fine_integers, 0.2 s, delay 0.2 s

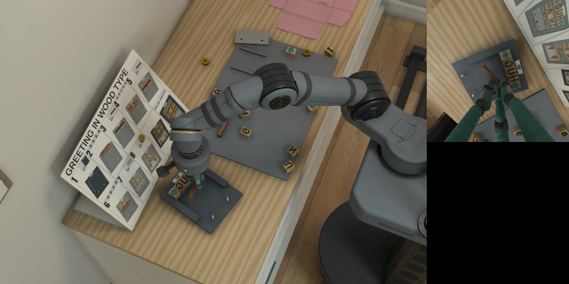R 566 236 71, 0 0 -100, 99 14 0, 17. Base. Camera 142 825 1644, 24 -40 -88, -91 -41 -6
56551,23647,7093,-20596,-23690,36,1711,0,0,0

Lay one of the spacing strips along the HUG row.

56316,24923,6744,-20495,-23779,-11,1169,1,8,0
